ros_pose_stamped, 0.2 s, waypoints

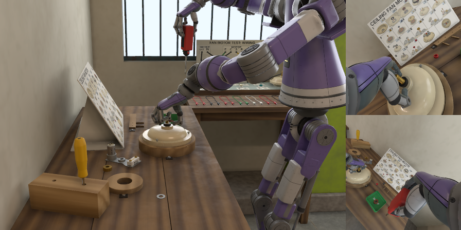R 388 -297 393, 0 0 -100, 97 24 0, 36, tips 16 13 124, 23 63 126, 5 66 124, -10 43 55. L 492 50 82, 3 0 -100, -100 1 -3, 24, tips 16 -20 106, 16 -74 108, 6 -44 68, -10 -42 60. Base. Camera 574 1307 509, -8 -95 -29, -100 8 1
right_pose: {position: {x: 0.3885, y: -0.2971, z: 0.3928}, orientation: {x: -0.615, y: -0.789, z: -0.001, w: 0.000}}
right_gripper: {position: 0.0362}
right_thumb: {thumb_x: 0.0163, thumb_y: 0.0134, thumb_z: 0.1244}
right_index: {index_x: 0.0233, index_y: 0.0633, index_z: 0.1257}
right_middle: {middle_x: 0.0054, middle_y: 0.0658, middle_z: 0.1239}
right_ring: {ring_x: -0.0102, ring_y: 0.0429, ring_z: 0.0553}
left_pose: {position: {x: 0.4923, y: 0.0496, z: 0.0817}, orientation: {x: -0.702, y: 0.712, z: -0.011, w: 0.011}}
left_gripper: {position: 0.0237}
left_thumb: {thumb_x: 0.0164, thumb_y: -0.0204, thumb_z: 0.1063}
left_index: {index_x: 0.0164, index_y: -0.0741, index_z: 0.1076}
left_middle: {middle_x: 0.0062, middle_y: -0.0441, middle_z: 0.0680}
left_ring: {ring_x: -0.0100, ring_y: -0.0423, ring_z: 0.0604}
base: {forward: 0.0000, left: 0.0000, turn_left: 0.000}

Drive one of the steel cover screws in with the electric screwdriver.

right_pose: {position: {x: 0.3884, y: -0.2971, z: 0.3938}, orientation: {x: -0.615, y: -0.789, z: -0.001, w: 0.000}}
right_gripper: {position: 0.0207}
right_thumb: {thumb_x: 0.0200, thumb_y: 0.0564, thumb_z: 0.1103}
right_index: {index_x: 0.0204, index_y: 0.0418, index_z: 0.1167}
right_middle: {middle_x: 0.0051, middle_y: 0.0470, middle_z: 0.1146}
right_ring: {ring_x: -0.0102, ring_y: 0.0429, ring_z: 0.0554}
left_pose: {position: {x: 0.4923, y: 0.0496, z: 0.0917}, orientation: {x: -0.702, y: 0.712, z: -0.011, w: 0.012}}
left_gripper: {position: 0.0238}
left_thumb: {thumb_x: 0.0164, thumb_y: -0.0203, thumb_z: 0.1059}
left_middle: {middle_x: 0.0063, middle_y: -0.0441, middle_z: 0.0753}
left_ring: {ring_x: -0.0100, ring_y: -0.0413, ring_z: 0.0649}
base: {forward: 0.0001, left: 0.0001, turn_left: 0.000}
